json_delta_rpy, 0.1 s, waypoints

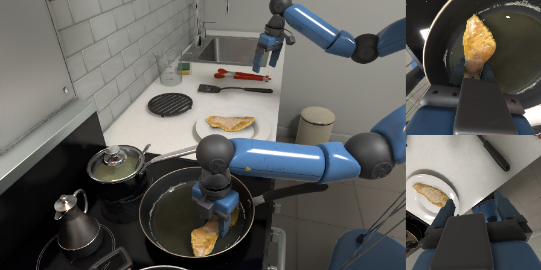R 696 -81 168, 14 3 -99, -25 -96 -6, 94. L 538 560 16, 0 0 -100, 100 -7 0, 39. Camera 319 929 585, 45 -68 -58, -84 -54 -2

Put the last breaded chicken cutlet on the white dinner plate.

{"right": {"position": {"x": 0.3, "y": 0.2, "z": -0.5}, "rotation": {"roll": 0.2, "pitch": 0.3, "yaw": 0.4}}, "left": {"position": {"x": 0.0, "y": 0.0, "z": 6.0}, "rotation": {"roll": 0.1, "pitch": 0.0, "yaw": 0.0}, "grip": 0.28}}
